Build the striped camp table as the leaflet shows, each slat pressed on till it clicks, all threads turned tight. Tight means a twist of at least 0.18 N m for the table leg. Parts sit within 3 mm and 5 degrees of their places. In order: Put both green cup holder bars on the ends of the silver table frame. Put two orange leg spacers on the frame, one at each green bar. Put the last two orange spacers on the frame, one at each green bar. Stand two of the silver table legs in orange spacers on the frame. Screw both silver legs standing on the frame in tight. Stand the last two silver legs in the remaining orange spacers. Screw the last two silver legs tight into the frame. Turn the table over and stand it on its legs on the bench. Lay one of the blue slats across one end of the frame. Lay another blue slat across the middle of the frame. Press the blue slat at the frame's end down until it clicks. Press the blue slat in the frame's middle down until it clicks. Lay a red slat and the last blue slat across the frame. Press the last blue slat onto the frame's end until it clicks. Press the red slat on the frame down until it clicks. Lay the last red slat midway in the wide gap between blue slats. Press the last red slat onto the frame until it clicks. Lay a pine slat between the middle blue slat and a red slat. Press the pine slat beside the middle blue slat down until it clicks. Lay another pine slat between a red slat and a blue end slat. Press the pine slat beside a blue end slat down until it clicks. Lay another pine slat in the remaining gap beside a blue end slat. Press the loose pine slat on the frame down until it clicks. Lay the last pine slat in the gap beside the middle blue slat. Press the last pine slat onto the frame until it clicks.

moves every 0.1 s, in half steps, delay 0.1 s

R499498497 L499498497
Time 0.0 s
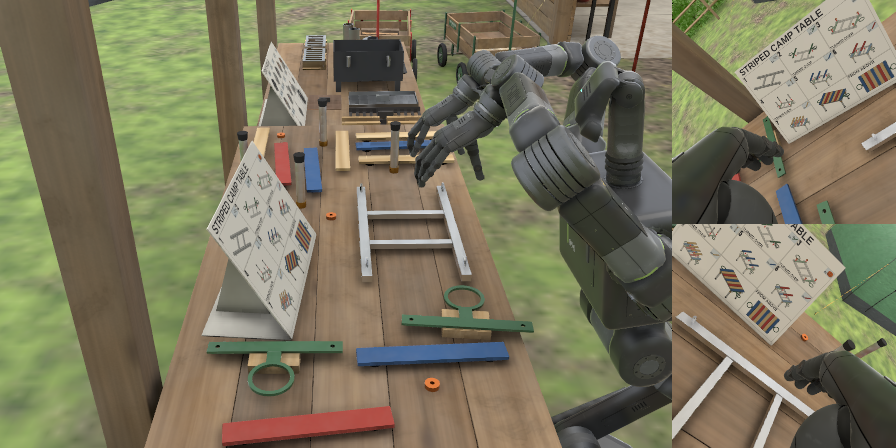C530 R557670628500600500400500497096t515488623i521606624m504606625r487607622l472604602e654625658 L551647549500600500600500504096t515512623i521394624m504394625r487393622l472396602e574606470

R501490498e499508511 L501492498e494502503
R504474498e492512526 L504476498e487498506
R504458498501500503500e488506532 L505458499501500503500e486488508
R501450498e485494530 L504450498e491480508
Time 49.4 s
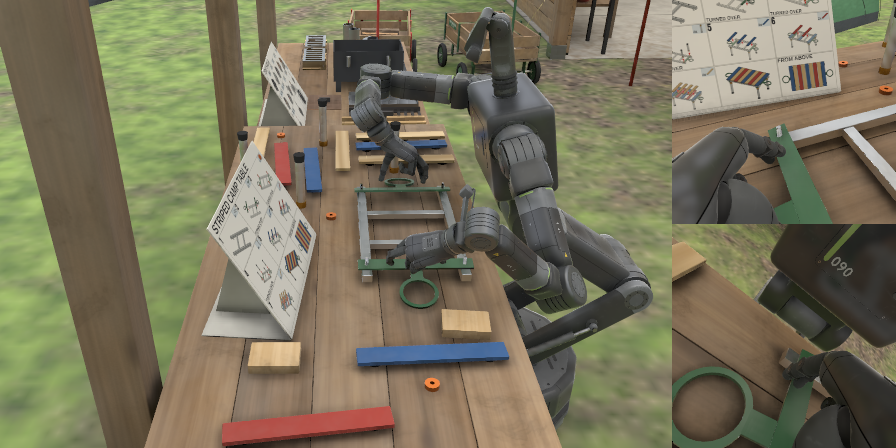C530 R542714682499600501600501499096t515490623i524604625m506605625r490540566l478539559e526668754 L541714575496584555600505499096t515511623i523396625m506394625r490460566l479461559e622727563

R487438511500544500500t500514500i500488500m500488500e516460541 L478430522508514507500i500511500m500512500
R476416518499560502500t500513500i500488500m500488500e525450556 L473406535509518508500i500510500m500511500
R461406528499570502500t500514500i500488500m500488500e533454567 L473394547511520509500i500512500m500512500
R452410535500572500500t500507500i500489500m500488500e537458565 L480400555511522509500t500498498i500511500m500512500
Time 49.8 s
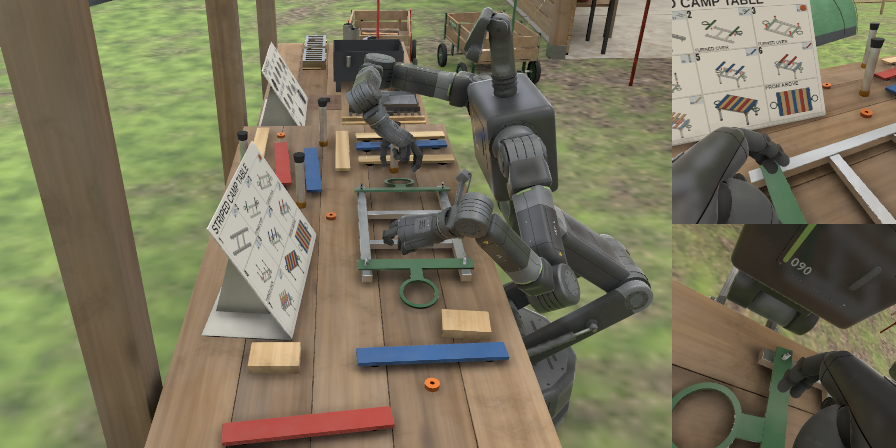C530 R539702684499600502595502469065t515508624i524586625m506590625r490540566l478539559e530660762 L537700580499581559599509490071t515496626i523410626m506409625r490460566l479461559e614720556

R439418541500574500500t500504500i500495500m500489500e540460562 L482410563513520510500t500492500i500510500m500512500
R432426546500574500500t500503500i500497500m500495500e542466559 L484418569513518510500t500488500i500505500m500505500
R425438554500574500500t500500501m501500500e543472554 L483428573511518509500t500488500i500503500m500504500
R422448556500572500500t500506499i500495499m500498499r500500499l501500499e540474546 L482438575510518510500t500498500i500503500m500503500
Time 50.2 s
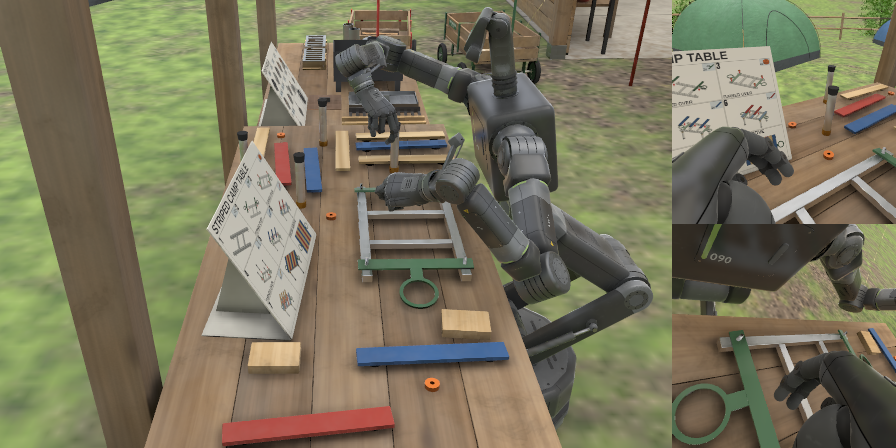C530 R526684692500600502564502423045t515516624i524577625m506577625r490540566l478539559e538652776 L532680593503575566596517476051t515489625i523423626m506423625r490460566l479461559e604707548

R420456560500572500500t500499500i500499500m500499500r500499500l501500500 L480448576510516510500t500501500i500501500m500501500
R421466561502570501500t500506499i500497500m500496499r500500499 L480456576508514509500t500499500i500501500m500501500
R427476559502564501500t500499500i500502500m500499500r500500501 L477466572507512508500t501492499i500503499m500503499r500500499l500500499
R437482554502556501500 L478472563505510507500t500498500i501500500m500499500r500500501l501500500e478438490
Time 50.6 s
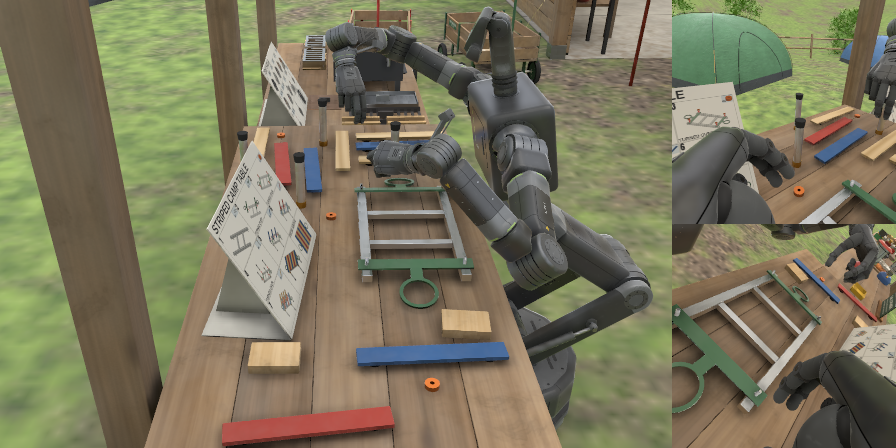C530 R508675705502600502515502401041t515519624i524574625m506576625r490540566l479539559e547647785 L528668609507571570591524465045t515485625i523425626m506425625r490460566l479461559e599693543

R441488554502552501500i500502500 L478480559503510506500t500499500m500499500r500500501e462470499
R444494553501550503500e522490517 L477484556502510508500i500498500l500500501e428512517
R439496557501554503500e521490516 L474486561500510507500e411530527
R434500566502562501500e520492514 L469488570498510508500e400524537
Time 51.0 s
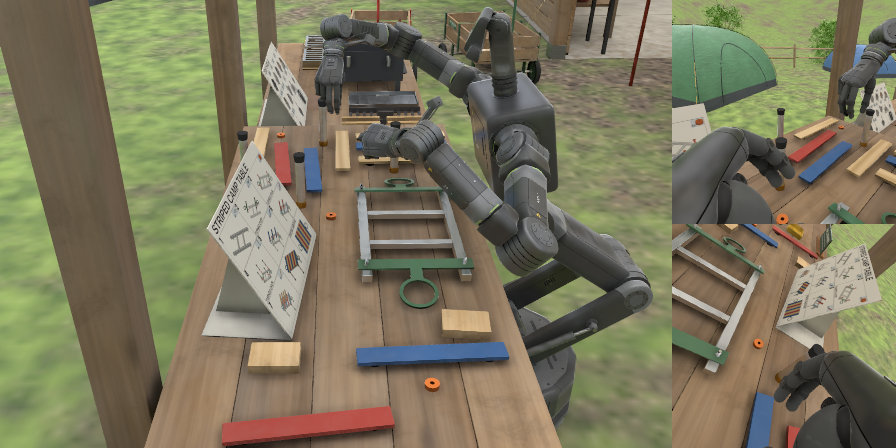C530 R494673716503600502474502403041t515519624i524575625m506575625r490540566l479539559e551646789 L523664622510570570586530459042t515482624i524425626m506425625r490460566l479461560e590686543

R427506578502570501500e518492513 L465492577495510509500
R426512585502574501500 L461498579492510509500
R430516587503574502500 L461504577488510509500
R433524588502572504500 L461512572486510508500
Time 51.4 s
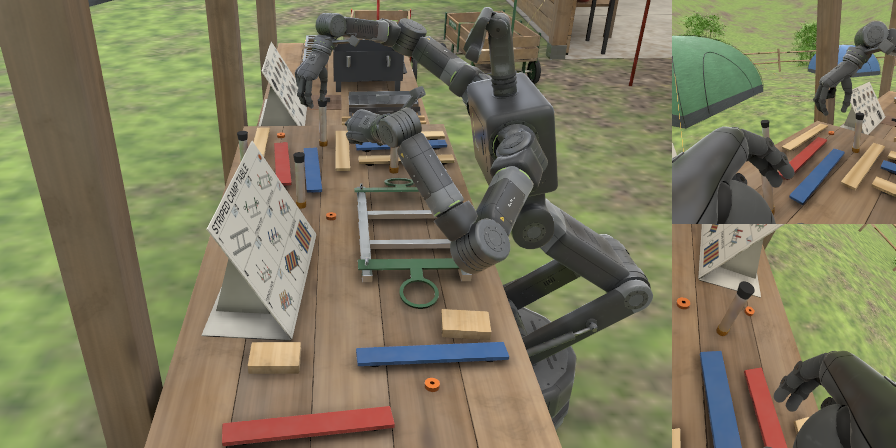C530 R479674732504600501430503428042t515519624i524575625m506575625r490540566l479539559e555644792 L515663638511573567581532451042t515482624i523425625m506425625r490460566l479461560e568690553

R437528590502574504500 L461518568483510509500
R444534590503574502500e499496497 L460526562481508510500
R446540591503574502500e493496492 L460534558479508509500
R453546590502574504500e487502490 L462544550477508508500
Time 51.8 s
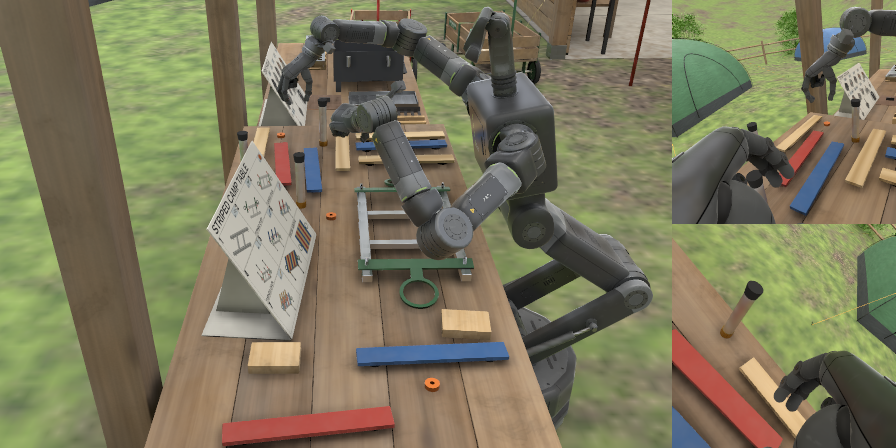C530 R464680752503600501403503476042t515519624i524575625m506575625r490540566l479539559e556644793 L506667652511582556575530441042t515482624i523425625m506425625r490460566l479461560e552689564

R457552591502574504500e483502486 L464554539473506507500
R463554589501574503500 L466562531472506509500
R467560585502574501500 L471572523473506507500
R473570579502574501500 L475584511471506506500
